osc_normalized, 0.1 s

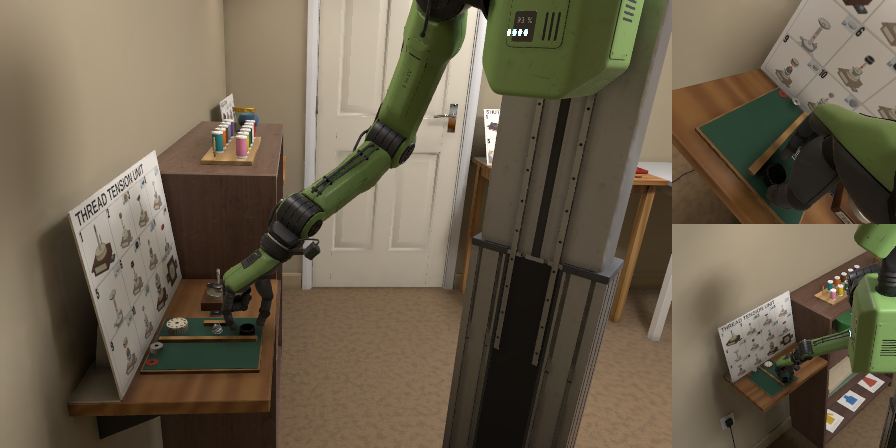R 351 -363 33, 0 0 -100, 89 -46 0, 21, tips 15 22 124, 15 72 125, 6 44 74, -10 40 66. Base. Camera 848 272 516, -71 -61 -34, -66 75 4

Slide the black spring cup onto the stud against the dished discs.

[0.001, 0.000, -0.015, 0.000, 0.000, 0.000, 0.56, 0.000, 0.000, 0.000, 0.000, 0.000, 0.000, 0.000, 0.000, 0.000, 0.000, 0.000, 0.000, 0.000, 0.000, 0.000]
